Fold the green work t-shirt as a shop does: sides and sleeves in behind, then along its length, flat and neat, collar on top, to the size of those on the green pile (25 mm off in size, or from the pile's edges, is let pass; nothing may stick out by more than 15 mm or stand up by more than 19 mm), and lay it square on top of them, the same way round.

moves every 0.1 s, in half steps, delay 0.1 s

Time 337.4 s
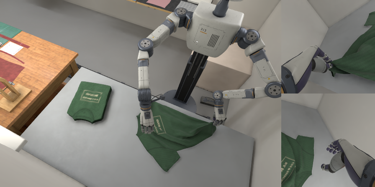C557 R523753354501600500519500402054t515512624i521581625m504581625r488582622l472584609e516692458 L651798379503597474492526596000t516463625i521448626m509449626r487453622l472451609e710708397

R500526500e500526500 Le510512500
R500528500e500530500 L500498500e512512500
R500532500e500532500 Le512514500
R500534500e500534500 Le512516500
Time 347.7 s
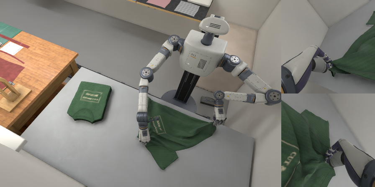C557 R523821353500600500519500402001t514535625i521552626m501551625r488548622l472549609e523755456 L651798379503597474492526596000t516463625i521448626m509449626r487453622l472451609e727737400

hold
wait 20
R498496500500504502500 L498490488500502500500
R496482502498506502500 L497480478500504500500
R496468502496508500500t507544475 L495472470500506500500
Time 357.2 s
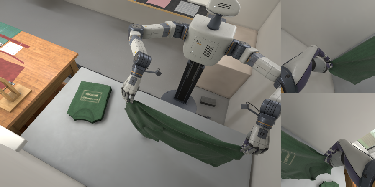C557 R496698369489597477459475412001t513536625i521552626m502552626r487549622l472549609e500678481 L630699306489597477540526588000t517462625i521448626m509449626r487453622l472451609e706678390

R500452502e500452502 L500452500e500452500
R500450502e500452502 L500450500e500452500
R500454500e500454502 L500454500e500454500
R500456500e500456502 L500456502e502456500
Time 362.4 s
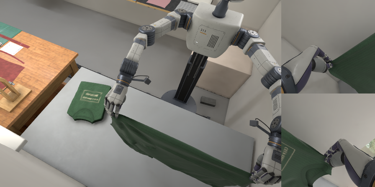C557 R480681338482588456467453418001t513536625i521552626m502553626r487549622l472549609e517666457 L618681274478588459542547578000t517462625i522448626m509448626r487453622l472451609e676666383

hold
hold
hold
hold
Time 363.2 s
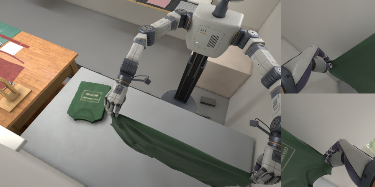C557 R480681338482588456467453418001t513536625i521552626m502553626r487549622l472549609e517666457 L618681274478588459542547578000t517462625i522448626m509448626r487453622l472451609e676666383

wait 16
R498512494494500502500 L498512496496500504500
R496524486490502502500 L496526488492498506500
R493536482490502504500 L494536484490498506500
R493536478488500504500 L491536480488500506500
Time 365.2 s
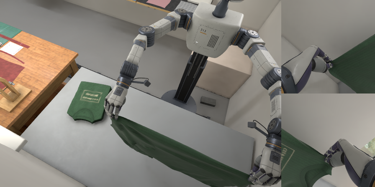C557 R479684336480586452467448421001t513536625i521552626m502553626r487549622l472549609e517669457 L617685272476586455540551576000t517462625i522448626m509448626r487453622l472451609e676669383

R491540480488500504500 L491540480488500506500
R489540480486500506500 L491542480486500506500
R489544482486500506500 L489544482486500506500
R492548484486500504500 L494548484488500506500
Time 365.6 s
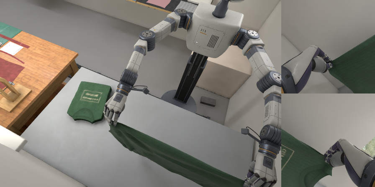C557 R477693331477580445470440426001t513537625i521552626m502553627r487549622l472549609e518675455 L615693267472580447538559571000t517462625i522448626m509448626r487453622l472451609e674676383

R496550490490500504500 L496550492490500506500
R500550500494500502500 L502550500e516522502
R509544520500500500500e465524533 L511542520e548506503
R517536538504500498500e449518549 L519534535504500498500e568498502
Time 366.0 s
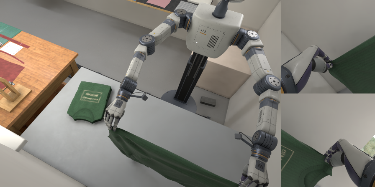C557 R478703331476578441471437428001t513537625i521552626m502553627r487549622l472549609e516682457 L614703267470577444536563568000t517462625i522448626m509448626r487453622l472451609e677681383

R519530547506500498500 L521532547508500496500
R521534549506500498500 L521536549508500496500
R519538543508500498500 L519538545506500498500
R517544540508500496500 L519544539508500498500
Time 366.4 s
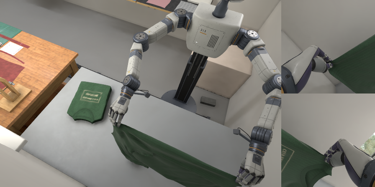C557 R482710341477580445470440426001t513537625i521552626m502553627r487549622l472549609e507687467 L619710277472580447537559571000t517462625i522448626m509448626r487453622l472451609e691684384

R517546538508500496500 L519546539508500496500
R519546541508500496500 L519546541508500496500
R519544543508500498500 L519542543506502496500
R519544543506500498500 L519542543506502496500
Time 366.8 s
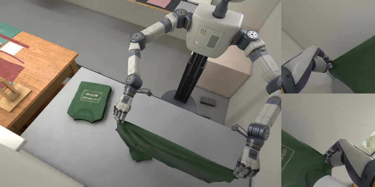C557 R486720349479584449468445423001t513537625i521552626m502553627r487549622l472549609e503692475 L623720285474584452539555574000t517462625i522448626m509448626r487453622l472451609e700688387

R519544541506500498500e483514534 L519544541508500498500
R519544539508500496500 L519546539508500498500
R517544540508500496500 L519544539506500496500
R519544539506500498500 L519542539506500496500e532510517
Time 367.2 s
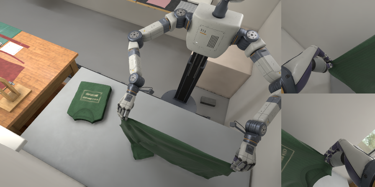C557 R490729357481586453467449420001t513537625i521552626m502553626r487549622l472549609e500695482 L627729293476586455540551576000t517462625i522448626m509448626r487453622l472451609e707692390

R519538541506500498500 L519538543506500498500e534504517
R519534543506500498500 L519536545506500498500
R519534543506500498500 L519534543
R519532543504500498500 L519532541504500498500
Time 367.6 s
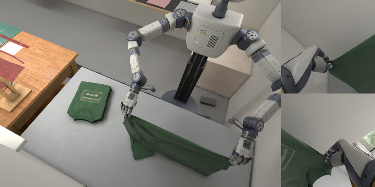C557 R494737366482588456466453419001t513537625i521552626m502553626r487549622l472549609e498698489 L631737302478588458541547578000t517462625i522448626m509448626r487453622l472451609e714694394

R519532539504498498500 L519532539506502498500
R517530540504500498500 L519530539506502498500
R517528538506500498500 L517528538504500498500
R517528536 L517528538504500498500
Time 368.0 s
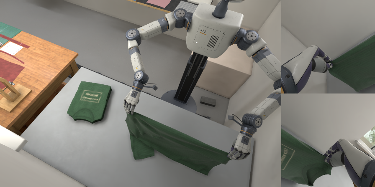C557 R498743374483590459466456417001t513537625i521552626m502553626r487549622l472549609e496701495 L634743310479590461542544579000t517462625i522448626m509448626r487453622l472451609e720696398

R515526534504500498500 L517526534504500498500
R515524532504500498500 L515524532504500498500
R513522530e497502518 L513522530
R511520526502500500500e496498516 L511520526502500498500
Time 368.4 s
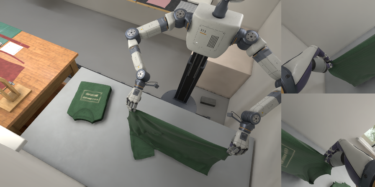C557 R501748380484591461466458416001t513537625i521552626m502553626r487549622l472549609e496703500 L637748317480591463542542580000t517462625i522448626m509448626r487453622l472451609e724697401

R506512516502500500500e498500508 L508512516
R504504506
hold
hold
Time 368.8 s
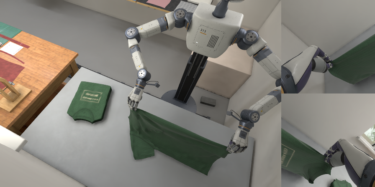C557 R502750383484591462466458416001t513537625i521552626m502553626r487549622l472549609e495703501 L638750319481591464542541581000t517462625i522448626m509448626r487453622l472451609e725697402

hold
L500500500
hold
hold
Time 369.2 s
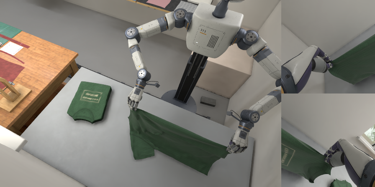C557 R502750383484591462466458416001t513537625i521552626m502553626r487549622l472549609e495703501 L638750319481591464542541581000t517462625i522448626m509448626r487453622l472451609e725697402

L500500500
hold
hold
hold
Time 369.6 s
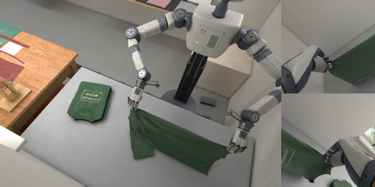C557 R502750383484591462466458416001t513537625i521552626m502553626r487549622l472549609e495703501 L638750319481591464542541581000t517462625i522448626m509448626r487453622l472451609e725697402

hold
hold
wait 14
R502508510502500498500 L506508510502502500500
R509516522504498498500 L513518518
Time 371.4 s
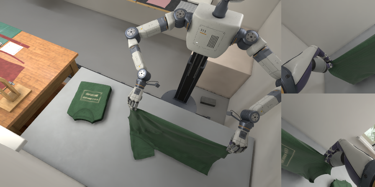C557 R502750383484591462465459416001t513537625i521552626m502553626r487549622l472549609e495703502 L639750319480591464543541581000t517462625i522448626m509448626r487453622l472451609e725697402

R513522530 L515524526502500498500
R513524532502500500500 L513524530502500498500
R513528532502500498500 L515526532
R513528532502500498500 L517530532
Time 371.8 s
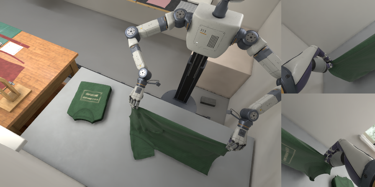C557 R505755389485592463466461415001t513537625i521552626m502553626r487549622l472549609e495705506 L642755325481592465543539581000t517462625i522448626m509448626r487453622l472451609e729698405

R517530536 L517532536502500500500
R517532538502500500500 L517532536504500498500
R517534540504500500500 L519532537
R517534540e499502522 L517534540
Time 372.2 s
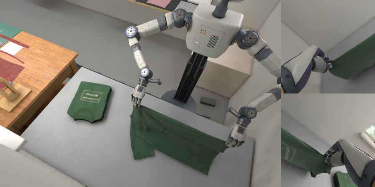C557 R508762397486593465465462414001t513537625i521552626m502553626r487549622l472549609e495707511 L645762332482593467544538582000t517462625i522448626m509448626r487453622l472451609e732699408

R519536539504500498500e501506522 L519536541502500500500
R519536541e501506524 L519536541504500498500
R519538543e503510526 L519538541
R519538541502500500500 L519540541
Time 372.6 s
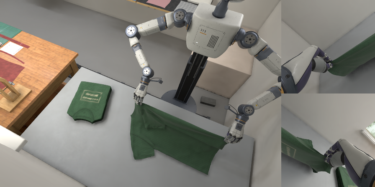C557 R512769405487593466465464414001t513537625i521552626m502553626r487549622l472549609e496709516 L649769341483593468544536582000t517462625i522448626m509448626r487453622l472451609e735700412

R519542541 L521542541502500500500
R519544541504500498500 L519544539
R517544542t508545475i497473486m503485492 L519544541504502498500e508500510
R517544540 L519544539
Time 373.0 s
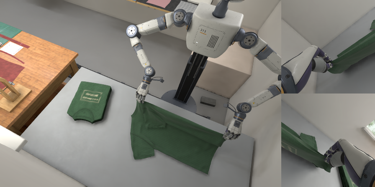C557 R516778413487594468465466413001t513537625i521552626m503553626r487549622l472549609e497712521 L653778349483594470544535583000t517462625i522448626m509449626r487453622l472451609e738701415

R519544539502500500500 L519544539502500498500
R519544539m498484492 L519546541
R519542539502500498500 L517542540502500498500
R517544540504500498500 L517542538
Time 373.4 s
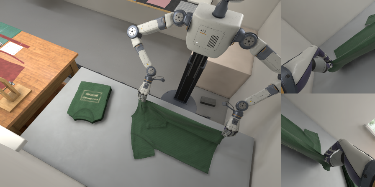C557 R520787422488594469465467413001t514537625i522552626m504553627r487549622l472549609e499715525 L657787357484594471545533583000t517462625i522448626m509448626r487453622l472451609e739703418

R517544540 L517544538502500500500
R517544536 L517544536502500500500
R517544534e508514510 L517544534
R515544534502500500500 L517544534502500498500
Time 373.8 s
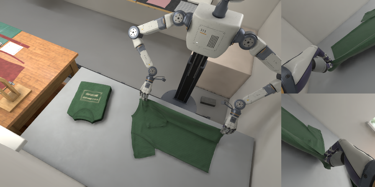C557 R523796429488595470464468412001t514537625i522552626m503553627r487549622l472549609e501718528 L660796365485595472545532583000t517462625i522448626m509448626r487453622l472451609e740707421

R513542534 L517542534
R513540532 L515540532502500500500
R515536530 L513538530502500500500
R513536530502500498500 L513536528
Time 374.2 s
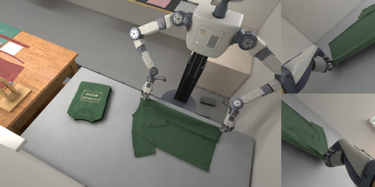C557 R526804436488595471465469412001t514537625i522552626m503553627r487549622l472549609e503721531 L663805371485595473545531584000t517462625i522448626m509449626r487453622l472451609e740710423

R513534528 L513534526
R513532526 L513532526
R511528524 L511528524e496510504
R509524520 L511524522
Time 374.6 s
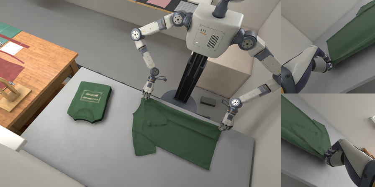C557 R529811441489595472464470412001t514537625i522552626m503553627r487549622l472549609e505724533 L666811377485595473545531584000t517462625i522448626m509449626r487453622l472451609e739713425

R506516514 L506516514
hold
hold
hold
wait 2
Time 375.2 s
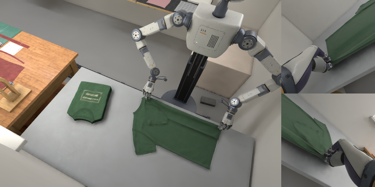C557 R530813442489595472464470412001t514537625i522552626m503553627r487549622l472549609e506725533 L667813378485595473545531584000t517462625i522448626m509449626r487453622l472451609e739714425

L500500500
R500504502498500502500 L500504502
R500508504 L502506504498500500500
R502512506496500502500 L504510508496500502500
R504512508496500502500 L504512508496500502500
R506514510496500502500 L504514508496500502500
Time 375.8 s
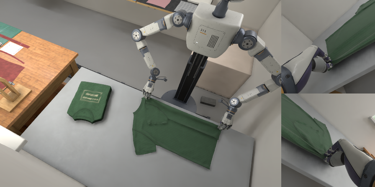C557 R530815443488595470465468412001t514537625i522552626m503553627r487549622l472549609e507727534 L667815379484595471545532583000t517462625i522448626m509449626r487453622l472451609e739716426

R504514508496500502500 L504514508496500502500
R502514508494500502500 L504514510496500502500
R502514508 L502514508496500502500
R502512508496500502500e504508498 L504512506
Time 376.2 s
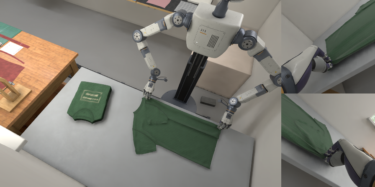C557 R531817445486593467465464413001t514537625i522552626m503553627r487549622l472549609e509729535 L668818381483594469544535582000t517462625i522448626m509448626r487453622l472451609e738718428

R502510504 L502510506498500502500
R502506502 L502504504498500500500
hold
hold
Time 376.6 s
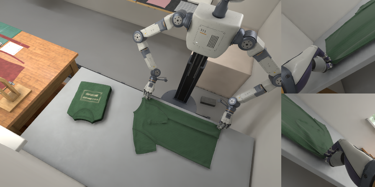C557 R531819446486593465466463414001t514537625i522552626m503553627r487549622l472549609e509729534 L668819382482593467544537582000t517462625i522448626m509448626r487453622l472451609e738719428

hold
R500500502t506540479i497477489m502487493r500500499l500502500 L502502502t503461479i497523489m496512494r500498500l500498501
R502500504t503521491i499496498m501499497r500508500l498509501 L502502504t500481491i499507496m496500498r499489501l499491501
R502500508t501496498i499511499m500513499r500516501l498522501 L502500506t498506498i499489499m498487499r500484501l499481501
R502500508t501486499i500517499m498516498r500517500l500521500 L502500506t498517500i499483499m500478501r500483500l500479500
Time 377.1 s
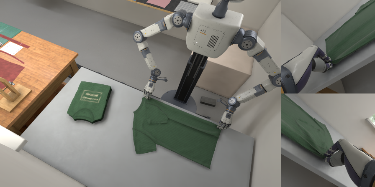C557 R531819446486593466466463414002t514538625i522554627m505555627r487553622l471554610e509729535 L668819382483593467544537582000t517460624i522445627m504448625r487447622l471446610e738719429

R502498508t501482500i499516498m499515498r501511499 L504500506t498520501i499483499m500481500r501490499l501486499
R504498508498502500500i500512499m500508499r500508499l502506499 L504500508t499514501i500489500m500491500r500491499l501493499
R504498508t500496500i500504500m500503500l501502499 L504498508t500504500i500497500r500494500l501498499
R504500508i500500501m500500501 L504500508m500501500
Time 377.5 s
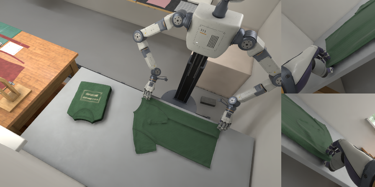C557 R532819448485593465465462414034t515522624i521572625m504571625r488569622l472572610e510729536 L669819384483593467544537582034t515478624i521428625m504428625r487432621l472428609e739719429

R502500508t500501501 L504500508498498500500t500499500i500501500
R502500508 L504500508
R502500506 L502500506
R502500504 L502500504
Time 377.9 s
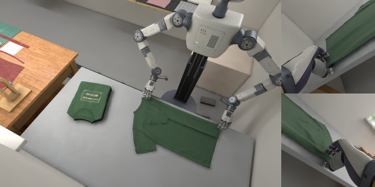C557 R532819449485593465465462414033t515523625i521571626m504571625r487571622l473573609e510729537 L670819385483593466543538582033t515477624i521429625m504429625r487429622l473427609e739719430

R502500502 L502500502
hold
hold
hold
R498488502502500498500t500491500i500509500m500509500r500509500l500509500 L500488500504500500500t500509500i500492500m500491500r500491500l500492500
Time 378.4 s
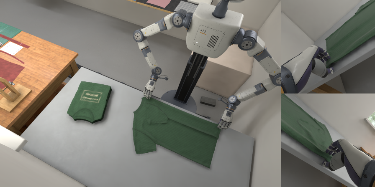C557 R533819450485593465465462414033t515523625i521571626m504571625r487571622l473573609e510729537 L670819385483593466543538582033t515477624i521429625m504429625r487429622l473427609e739719430

R498476502506500498500 L502476500506500498500
R498466502508500496500 L502466500508502498500i500493500l500493500
R502462504510498496500 L502462502508502496500l500497500
R500460504510498496500 L502458502508500496500
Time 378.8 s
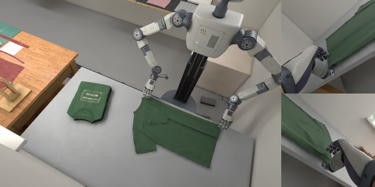C557 R533814450487594469464466413050t515515625i521579626m504579625r487579622l472581609e506724538 L671814386484594471544534583049t515485624i521421625m504421625r487421622l472419609e742712428

R500458504510500496500 L504458502510500496500
R498464502508500496500 L504464502510500496500
R498468502508500498500 L502468500508500496500
R496468490506500498500e486476492 L494466492
